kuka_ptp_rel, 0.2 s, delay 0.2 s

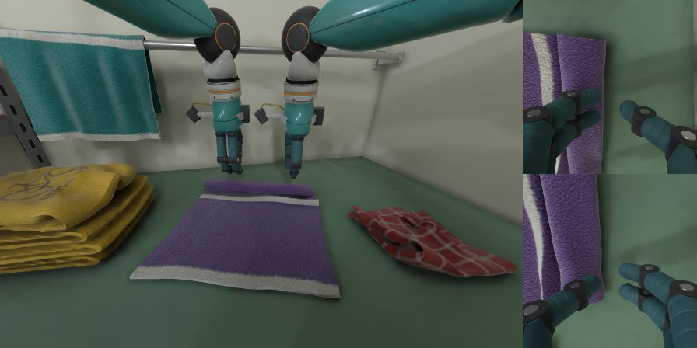R joints 92 35 -79 75 80 -78 66, 583 -75 917, 20 -3 -98, 97 -11 20, 17, tips 0 -18 145, 12 17 147, -12 16 147. L joints 103 34 -98 70 98 -63 -131, 597 59 920, 20 -4 -98, 97 -13 21, 17, tips 0 18 145, 12 -16 147, -12 -17 147. Torso joints 481. Base. Head 0 24. Camera 207 -1 1070, 91 0 -41, 0 -100 0

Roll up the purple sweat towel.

R: PTP_REL {A1 0.17, A2 0.80, A3 0.02, A4 2.00, A5 -0.28, A6 -0.23, A7 1.29}
R: GRIP(17.0)
L: PTP_REL {A1 0.53, A2 0.95, A3 -0.19, A4 2.13, A5 -0.50, A6 0.27, A7 1.38}
L: GRIP(17.1)
SET_base({forward -0.7, left 0.0, turn_left 0.00})
